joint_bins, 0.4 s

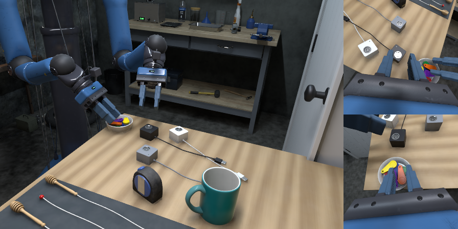R joints -24 8 103 19 -66 155, 554 67 46, 50 55 -67, 74 -67 0, 27. L joints 6 9 111 26 -80 149, 605 172 94, 63 -37 -68, -50 -86 0, 36. Torso joints 667. Camera 1348 -133 462, -79 41 -45, 44 90 5

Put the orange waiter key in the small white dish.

128 130 136 127 118 132 183 129 128 128 130 129 128 207 128
